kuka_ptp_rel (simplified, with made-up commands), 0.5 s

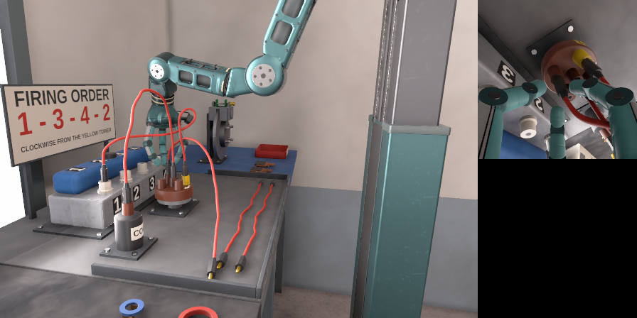R joints 2 13 89 -19 -88 -124, 459 -15 924, -13 26 -96, -48 83 29, 33, tips 0 -24 153, 22 13 153, -21 12 153. Torso joints 836. Base. Camera 98 814 1130, 19 -96 -22, -98 -19 2

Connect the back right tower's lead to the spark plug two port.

PTP_REL {A1 6.66, A2 4.97, A3 -2.32, A4 5.99, A5 -4.05, A6 -6.56}
GRIP(31.7)
SET_index({index_x -0.5, index_y -0.9, index_z 0.3})
